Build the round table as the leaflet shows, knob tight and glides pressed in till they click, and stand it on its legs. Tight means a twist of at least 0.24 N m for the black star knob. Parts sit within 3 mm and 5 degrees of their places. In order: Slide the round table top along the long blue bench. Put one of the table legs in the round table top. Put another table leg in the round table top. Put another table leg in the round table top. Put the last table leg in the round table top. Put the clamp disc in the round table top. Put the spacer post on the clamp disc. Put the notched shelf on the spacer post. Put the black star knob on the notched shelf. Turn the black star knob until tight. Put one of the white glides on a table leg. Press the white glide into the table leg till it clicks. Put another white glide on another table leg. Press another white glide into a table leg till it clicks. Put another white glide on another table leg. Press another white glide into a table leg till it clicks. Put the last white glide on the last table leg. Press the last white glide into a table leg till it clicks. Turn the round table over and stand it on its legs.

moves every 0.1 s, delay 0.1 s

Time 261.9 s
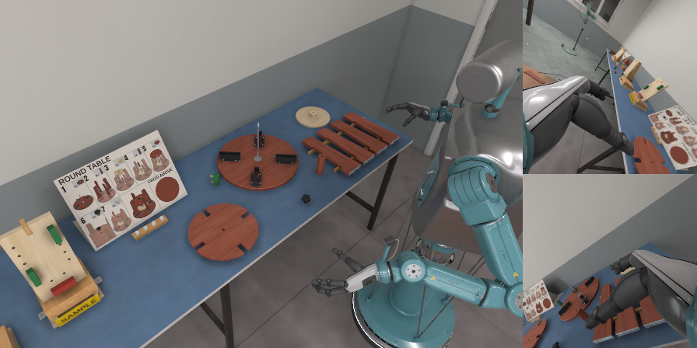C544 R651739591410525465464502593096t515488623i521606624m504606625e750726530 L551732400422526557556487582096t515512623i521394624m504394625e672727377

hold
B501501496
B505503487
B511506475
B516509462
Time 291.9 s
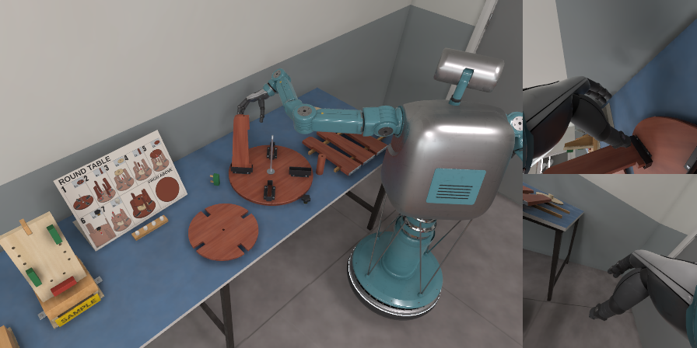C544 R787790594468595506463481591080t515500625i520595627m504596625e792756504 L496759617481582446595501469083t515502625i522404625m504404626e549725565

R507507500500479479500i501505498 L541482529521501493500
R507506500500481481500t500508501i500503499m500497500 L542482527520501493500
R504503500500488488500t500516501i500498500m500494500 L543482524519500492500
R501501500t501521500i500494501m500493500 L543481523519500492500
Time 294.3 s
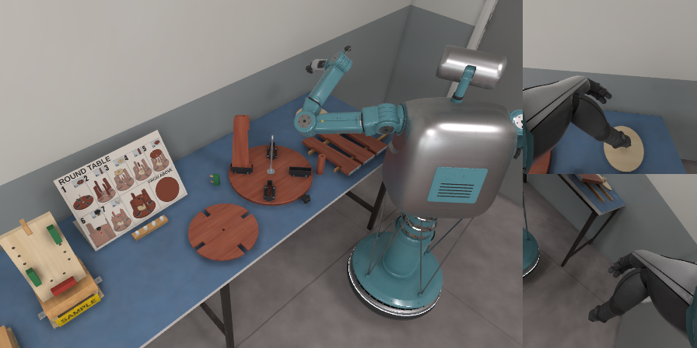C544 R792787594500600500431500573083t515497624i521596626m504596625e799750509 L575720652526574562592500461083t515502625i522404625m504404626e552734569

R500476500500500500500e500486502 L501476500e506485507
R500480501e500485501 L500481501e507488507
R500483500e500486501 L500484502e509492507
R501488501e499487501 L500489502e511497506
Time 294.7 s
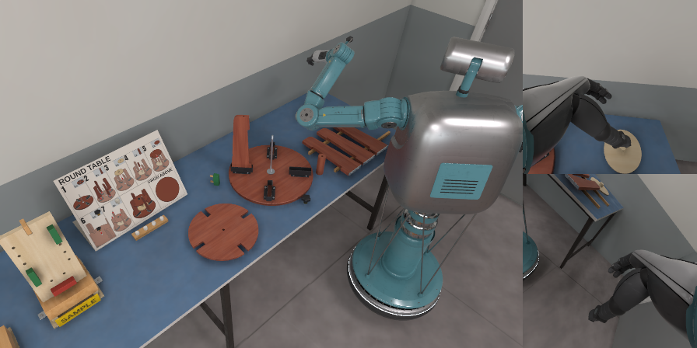C544 R792776594500600500431500573083t515497624i521596626m504596625e799742510 L575709652526574562592500461083t515502625i522404625m504404626e556727572

Re498494501 L500497501499500500500e510503506
Le506504504
L500501501
hold
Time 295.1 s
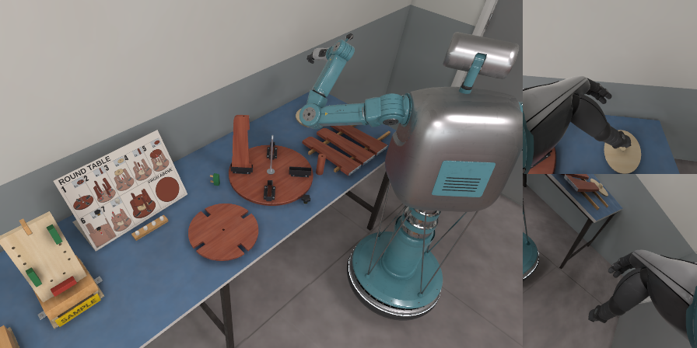C544 R792776594500600500431500573083t515497624i521596626m504596625e799741510 L575708652526574561592499461083t515502625i522404625m504404626e558728574

hold
hold
B500500503
B499501508
B499501515
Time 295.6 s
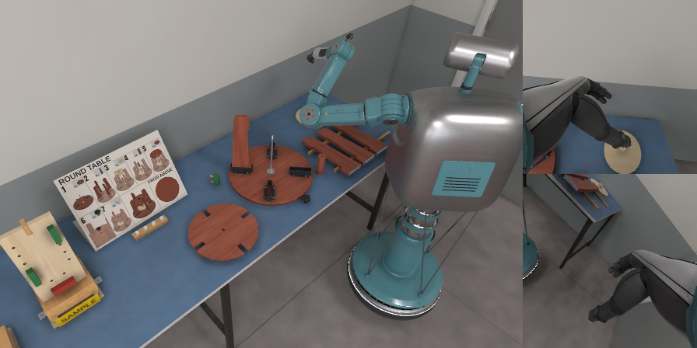C544 R792775594500600500431500572083t515497624i521596626m504596625e799741510 L575708652526574562592500461083t515502625i522404625m504404626e558728573

B498502522
B498502529
B497503535
B497503541
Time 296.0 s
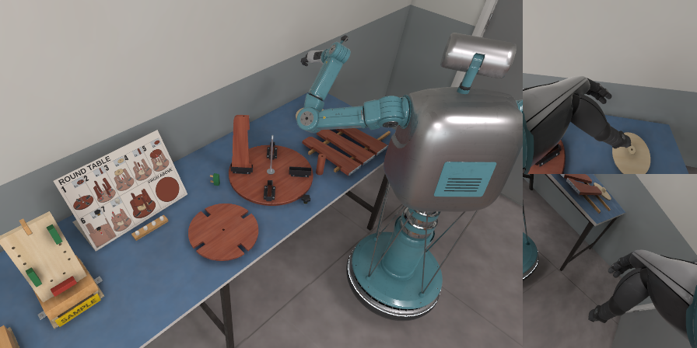C544 R785775602500600500426500567083t515497624i521596626m504596625e798741520 L564708643521574563595500469083t515502625i522404625m504404626e553728561

B496503547
B495504552
B495505558
B495505563
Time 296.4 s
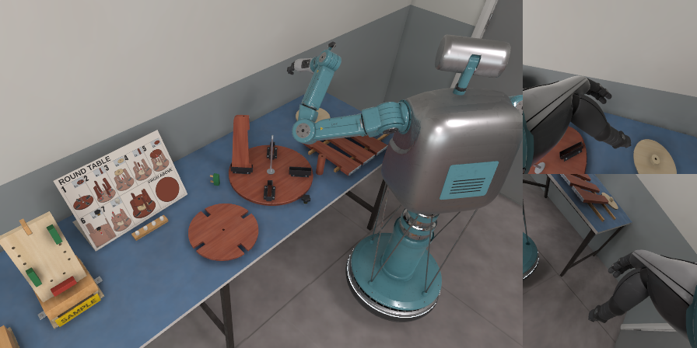C544 R773775613500600500418500557083t515497624i521596626m504596625e797741532 L549708625513574566598500481083t515502625i522404625m504404626e548728545

B495505567
L501500500 B494505570
R500500499500500500500 B493505574
B493505577
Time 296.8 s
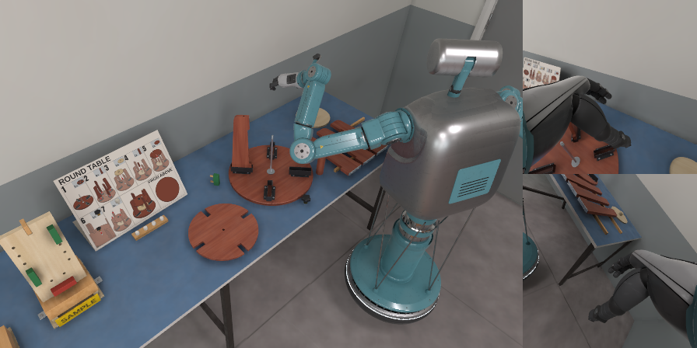C544 R750775627500600500408500539083t515497624i521596626m504596625e790741553 L528708594500574567600500501083t515502625i522404625m504404626e544728515

B494506579
B494506581
B493506583
B492506584
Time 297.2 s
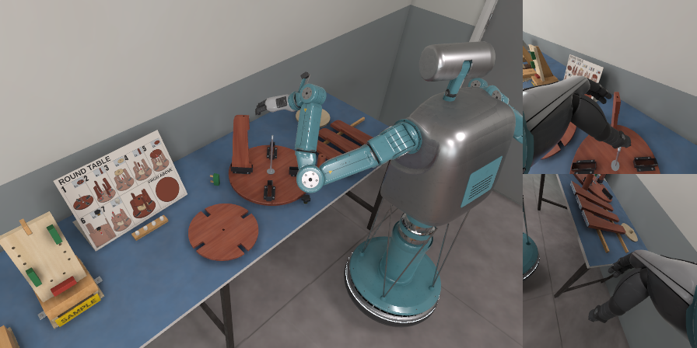C544 R720776637500600500401500516083t515497624i521596626m504596625e777741575 L513708552484574565597500525083t515502625i522404625m504404626e547728479

B493506583
B493506583
B493506582
B493506580
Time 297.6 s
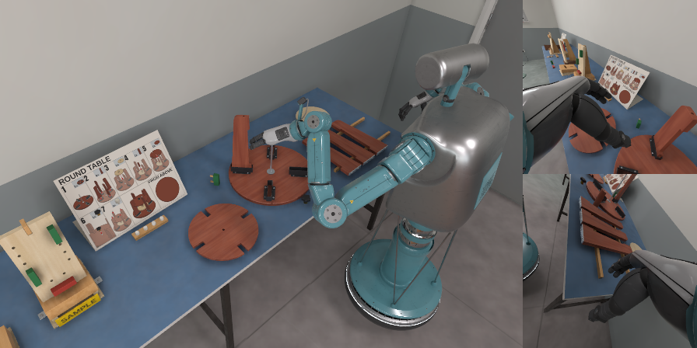C544 R683776640500600500401500487083t515497624i521596626m504596625e752741598 L509708499466574557586500552083t515502625i522404625m504404626e565728435

B493505578
B494505576
B494505573
B494505569
